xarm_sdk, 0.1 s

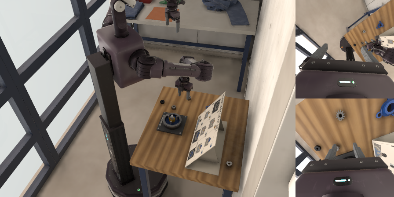R 394 -107 107, 0 0 -100, 40 -91 0, 53. L 485 163 480, 0 0 -100, 0 -100 0, 110. Base. Camera -434 -1274 1428, 31 66 -68, 87 -49 -7
right.set_servo_cartesian([394.1, -107.1, 106.7, -179.9, 0.2, 23.8])
right.set_gripper_position(407)
left.set_servo_cartesian([485.1, 163.2, 480.4, -180.0, 0.1, 0.0])
left.set_gripper_position(850)
base.move(0.0, 0.0, 0.0)

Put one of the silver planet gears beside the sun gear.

right.set_servo_cartesian([434.1, -83.5, 91.3, -179.9, 0.2, 24.2])
left.set_servo_cartesian([485.5, 163.0, 480.1, -179.9, 0.2, 0.0])
base.move(0.1, 0.0, 0.0)
